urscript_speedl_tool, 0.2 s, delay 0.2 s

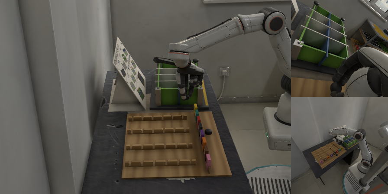R 164 809 1699, 1 100 0, 44 0 90, 23, tips 21 43 176, 34 86 178, 9 88 178, -14 60 79, -31 59 72. Base. Camera 941, -1 43 90, 100 3 0

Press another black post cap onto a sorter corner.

speedl(in_tool([0.211, 0.106, -0.044, 0.00, 0.01, -0.52]), a=5)
rq_move(240)
set_thumb([0.000, 0.000, 0.000])
set_index([0.000, 0.000, 0.000])
set_middle([0.000, 0.000, 0.000])
set_ring([0.000, 0.000, 0.000])
set_little([0.000, 0.000, 0.000])
set_base([0.000, 0.000, 0.00])
